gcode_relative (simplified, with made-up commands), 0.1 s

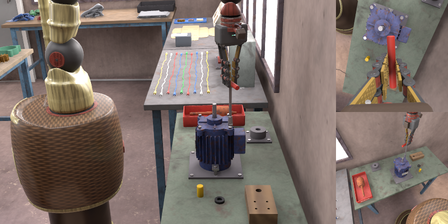R 559 -209 349, 0 0 -100, 100 10 0, 13. Base. Camera 153 -1464 796, 14 91 -39, 98 -18 -5

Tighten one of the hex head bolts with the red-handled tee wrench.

G91 G1 X0.0 Y-0.3 Z-0.1 A0.0 B0.1 C6.2 S0.0
